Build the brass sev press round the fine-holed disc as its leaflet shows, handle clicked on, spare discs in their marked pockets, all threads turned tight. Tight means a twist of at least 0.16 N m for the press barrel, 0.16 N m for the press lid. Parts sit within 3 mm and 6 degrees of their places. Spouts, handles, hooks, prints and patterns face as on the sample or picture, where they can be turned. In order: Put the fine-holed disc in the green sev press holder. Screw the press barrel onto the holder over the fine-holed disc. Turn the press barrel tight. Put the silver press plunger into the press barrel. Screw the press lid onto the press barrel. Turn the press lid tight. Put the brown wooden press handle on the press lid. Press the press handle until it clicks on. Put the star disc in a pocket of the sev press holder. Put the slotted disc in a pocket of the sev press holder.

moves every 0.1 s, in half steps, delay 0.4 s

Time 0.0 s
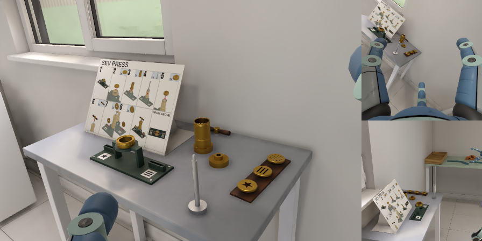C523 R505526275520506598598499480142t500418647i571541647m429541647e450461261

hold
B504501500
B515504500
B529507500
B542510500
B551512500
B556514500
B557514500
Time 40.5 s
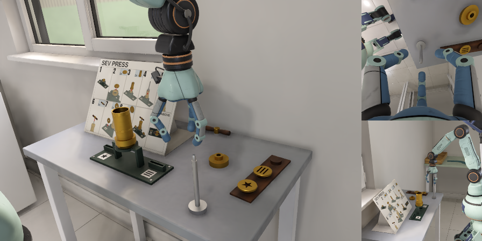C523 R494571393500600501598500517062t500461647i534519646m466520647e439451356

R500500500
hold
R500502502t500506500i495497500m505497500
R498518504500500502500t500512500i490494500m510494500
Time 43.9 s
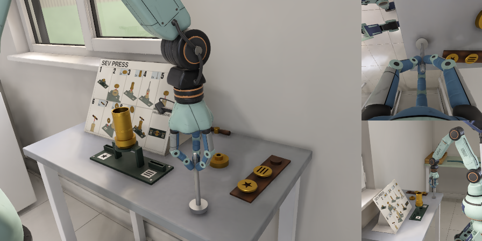C523 R497585389500600500594500533006t500491646i510506646m489506646e449456360

R435414573500432500500
R435416575500432502500
R435414575500432502500
R435414575500430500500
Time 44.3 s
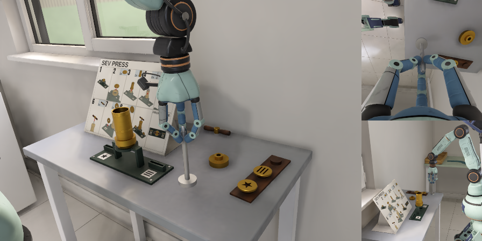C523 R490570397500600500583500556006t500491646i510506646m490506646e438451356

R433418575500430500500
R432422579500428502500
R428442586498428502500
R425462588498426502500
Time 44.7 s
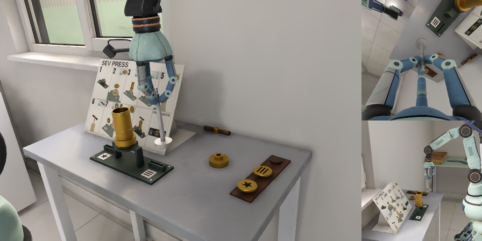C523 R477551413500600500545500589006t500491646i510506646m490506646e429448351

R428488584500432502500
R437504573502444502500
R455512551502462500500
R471510533500476500500
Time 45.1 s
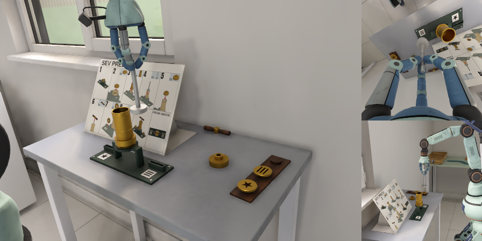C523 R462535430500600499493501600006t500491646i510506646m490506646e428448354

R487506515500488502500
hold
hold
hold
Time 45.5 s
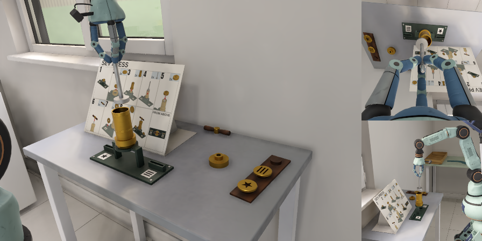C523 R448535445501600499453501588006t500491646i510506646m490506646e428451363

R500510498
R500524496
R500528496
R500528498
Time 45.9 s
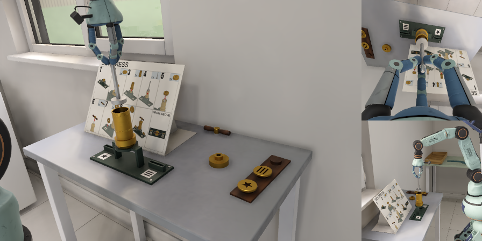C523 R447536447500600499448501585006t500491646i510506646m490506646e428452365

R500538498
R500550500
R500558500
R500560500
